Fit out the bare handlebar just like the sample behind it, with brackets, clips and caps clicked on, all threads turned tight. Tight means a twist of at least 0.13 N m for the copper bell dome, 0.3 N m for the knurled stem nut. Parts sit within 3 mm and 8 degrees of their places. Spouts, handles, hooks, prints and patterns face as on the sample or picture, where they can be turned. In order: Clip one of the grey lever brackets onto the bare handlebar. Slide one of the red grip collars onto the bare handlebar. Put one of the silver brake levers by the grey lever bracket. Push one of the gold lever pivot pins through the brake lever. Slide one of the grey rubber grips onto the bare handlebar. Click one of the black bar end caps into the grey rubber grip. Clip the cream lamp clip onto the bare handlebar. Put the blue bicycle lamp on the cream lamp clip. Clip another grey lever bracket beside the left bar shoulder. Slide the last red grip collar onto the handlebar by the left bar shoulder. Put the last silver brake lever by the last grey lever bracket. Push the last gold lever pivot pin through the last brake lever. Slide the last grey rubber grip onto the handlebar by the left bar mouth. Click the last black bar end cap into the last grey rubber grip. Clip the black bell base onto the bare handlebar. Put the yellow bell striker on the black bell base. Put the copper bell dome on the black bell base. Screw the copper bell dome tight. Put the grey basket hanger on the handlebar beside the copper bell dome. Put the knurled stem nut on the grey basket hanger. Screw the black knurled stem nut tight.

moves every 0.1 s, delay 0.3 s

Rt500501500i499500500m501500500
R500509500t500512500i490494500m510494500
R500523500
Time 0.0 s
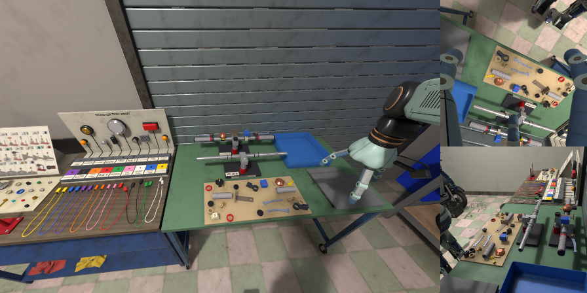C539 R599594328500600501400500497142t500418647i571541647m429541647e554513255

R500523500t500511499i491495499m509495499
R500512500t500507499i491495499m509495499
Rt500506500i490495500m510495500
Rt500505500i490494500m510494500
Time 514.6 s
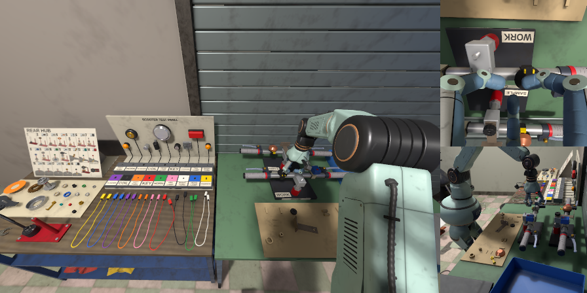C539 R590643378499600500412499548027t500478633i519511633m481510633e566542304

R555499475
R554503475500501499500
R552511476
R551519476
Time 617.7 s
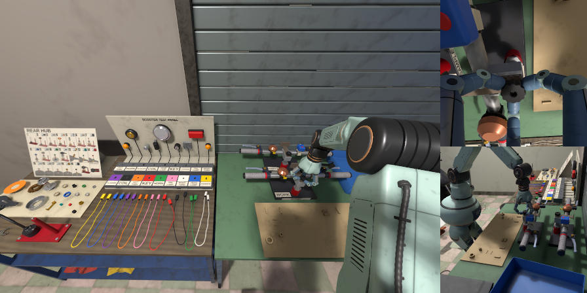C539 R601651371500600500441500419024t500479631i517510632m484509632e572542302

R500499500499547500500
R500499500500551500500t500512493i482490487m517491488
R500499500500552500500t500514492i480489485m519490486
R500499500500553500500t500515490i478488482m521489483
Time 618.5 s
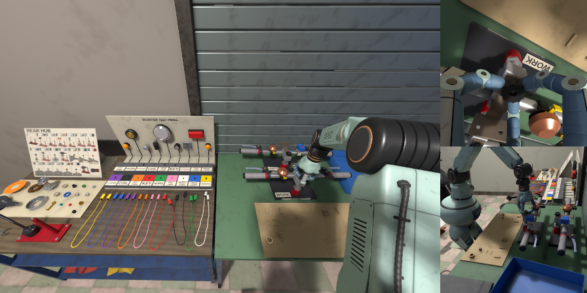C539 R601651371500600500401500515023t500479631i517510632m484509632e572543302

R500499500500552500500
R499499500500552500500
R499499499500552500500
R499499500500551500500
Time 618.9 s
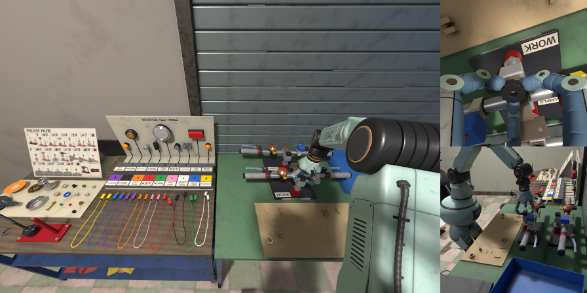C539 R601651371500600500440500580023t500479631i517510632m484509632e572543303

R499499500500553500500
R499499500500552499500
R499499500500551499500
R499498500500552500500
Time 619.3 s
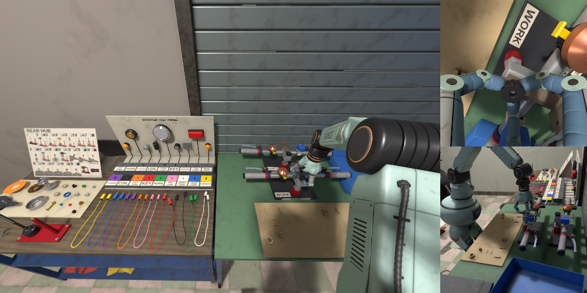C539 R601652371500600500514500599023t500479631i517510632m484509632e573543303

R499498500500552500500
R499499500500552500500
R499498500500552499500
R499498500500552499500
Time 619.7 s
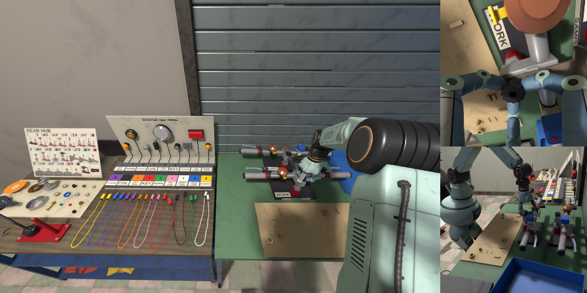C539 R602651371500600500579500561023t500479631i517510632m484509632e572543303

R499498500500552500500
R499498501500552500500
R499498501500552500500
R499498501500552499500
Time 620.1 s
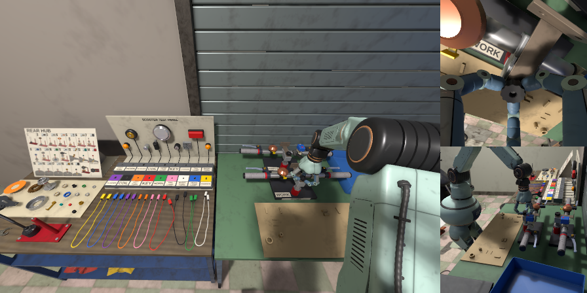C539 R602652370500600500599500487023t500479631i517510632m484509632e572543303

R499498501500552499500
R499498501500552500500
R499498501500552500500
R500498501500552499500
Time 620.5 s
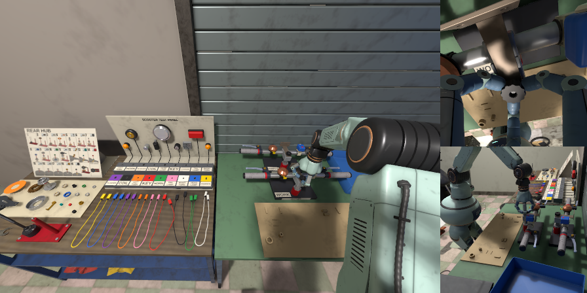C539 R601652370500600500562500421023t500479631i517510632m484509632e573543303

R500498501500541499500
R500498500500520500500
hold
Rt500514492i479488484m520490485
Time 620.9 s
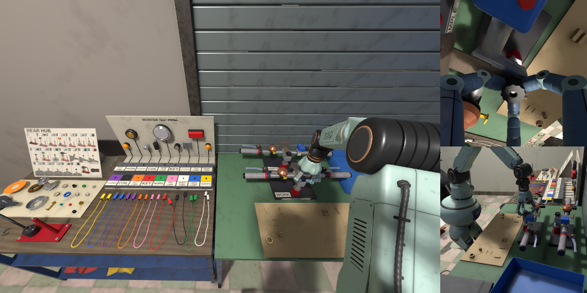C539 R601652370500600500498500400023t500479631i517510632m484509632e572543303

Rt500510494i484490488m516493489
hold
Rm516493489
R500497500
hold
Rt500511493i482490486m517492488
Rt500513492i480489484m519491486
Rt500515490i478488481m521490483
R500497500t500512492i482490486m518491487
Rt500504498i493496497m507497497
Rt500499500i501500500m499500500
Rt500496500i502501500m498501500
Rt500495500i504502499m496502499
